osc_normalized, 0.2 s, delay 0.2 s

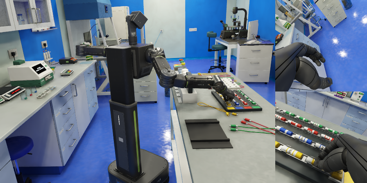R 193 -656 43, 34 26 -90, 64 -77 1, 0, tips 14 35 104, 15 44 106, 6 37 54, -8 34 49, -18 34 44. L 278 535 133, 0 0 -100, -67 -74 0, 36, tips 13 -15 105, 20 -64 105, 6 -64 105, -8 -34 55, -18 -33 50. Base. Camera -1220 -1184 614, 69 64 -32, 66 -75 -6

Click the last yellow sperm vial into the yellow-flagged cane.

[-0.027, -0.030, 0.253, -0.033, 0.039, -0.001, 0.18, 0.002, -0.046, -0.003, -0.002, 0.045, -0.006, 0.000, -0.004, 0.008, 0.000, 0.003, 0.010, -0.004, 0.002, 0.006, 0.003, -0.005, 0.002, 0.000, 0.000, 0.000, 0.11, 0.000, 0.000, 0.000, 0.000, 0.000, 0.000, 0.000, 0.000, 0.000, 0.000, 0.000, 0.000, 0.000, 0.000, 0.000, 0.000, 0.000, 0.000]
